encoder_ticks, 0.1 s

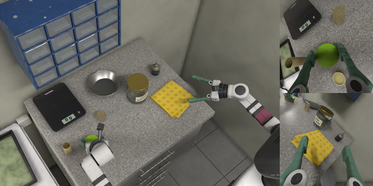R joints 7 31 81 -88 42 -84, 527 -237 103, 76 56 -33, 64 -73 24, 100. L joints 29 27 70 -146 60 -26, 606 257 46, 63 -12 -77, -35 -92 -14, 67. Torso joints 825. Camera 104 470 1268, 40 -36 -84, -61 -79 5
2124,2396,2975,1051,2526,1094,100,2373,2350,2848,389,2735,1755,67,825

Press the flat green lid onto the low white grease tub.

2124,2396,2975,1051,2526,1093,100,2376,2355,2839,397,2731,1753,58,825
